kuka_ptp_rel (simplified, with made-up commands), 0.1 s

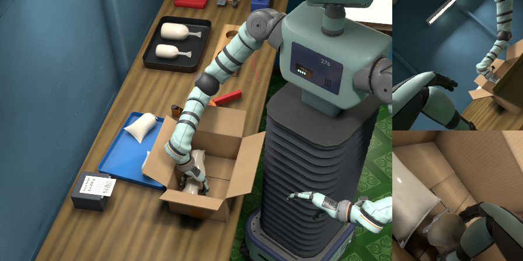R joints 33 29 -30 72 90 -96 -68, 466 -208 42, 25 -19 -95, -41 87 -28, 66, tips 13 0 105, 18 78 105, 3 79 105. L joints 16 50 -5 101 137 -74 -42, 437 222 294, 18 -59 -79, -23 75 -62, 81, tips 13 10 103, 18 -89 104, 3 -89 105. Torso joints 338. Base. Camera 1247 634 1585, -47 -49 -73, -67 74 -5

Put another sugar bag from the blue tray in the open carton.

R: PTP_REL {A1 0.34, A2 1.33, A3 -0.08, A4 2.97, A5 1.81, A6 -1.99, A7 3.01}
R: GRIP(68.2)
R: SET_thumb({thumb_x 0.0, thumb_y -1.6, thumb_z -0.2})
R: SET_index({index_x 0.0, index_y 1.6, index_z -0.4})
R: SET_middle({middle_x 0.0, middle_y 1.5, middle_z 0.5})
